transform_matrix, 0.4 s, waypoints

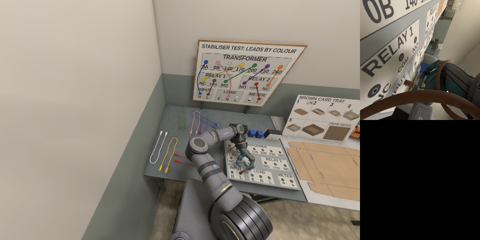R 316 -102 79, -80 18 -57, -22 -98 0, 13, tips 14 21 91, 14 58 91, 5 36 63. Base. Camera 14 179 763, 62 17 -77, 26 -97 0
matrix: 0.559 -0.216 -0.801 0.316 -0.124 -0.976 0.178 -0.102 -0.820 0.000 -0.572 0.079; gripper: 0.013; thumb: 0.014 0.021 0.091; index: 0.014 0.058 0.091; middle: 0.005 0.036 0.063
base: 0.000 0.000 0.000

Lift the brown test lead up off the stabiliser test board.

matrix: 0.692 -0.442 -0.571 0.330 -0.341 -0.897 0.280 -0.084 -0.636 0.001 -0.772 0.118; thumb: 0.014 0.021 0.090; middle: 0.005 0.037 0.063
